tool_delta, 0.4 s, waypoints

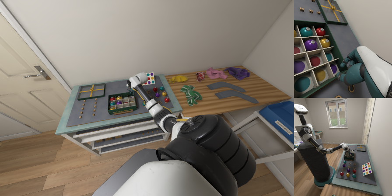R -128 615 591, 0 100 0, -77 0 64, 8, tips 15 31 125, 15 63 125, 7 44 70, -10 40 64, -22 39 57. Base. Head -42 49. Camera 717, 0 75 66, 100 0 0

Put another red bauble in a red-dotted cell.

R341436502500500519499t500500500i500499500m499500504r500500502l501500502 B500500500
